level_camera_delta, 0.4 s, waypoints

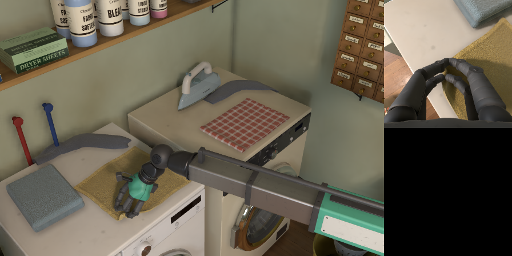R -240 1014 919, -56 82 -8, -20 -4 98, 0, tips 18 -2 147, 18 7 148, -18 1 145, -18 -15 145. Camera 1062, -1 60 80, 100 2 0

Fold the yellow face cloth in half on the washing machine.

R490469509500485523500t500535474i500452459m500459464r500544469
